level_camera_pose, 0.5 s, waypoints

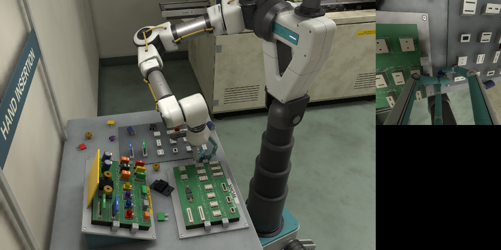R 44 884 930, 10 97 24, 36 -26 90, 29, tips 0 28 181, 16 9 200, -15 9 199. Base. Camera 892, 0 61 79, 100 1 0
R511721482510597524536474590029t500500500i500500500m500500500 B500500500

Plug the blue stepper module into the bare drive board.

R511721482510597524535474590022i494496501m506497501
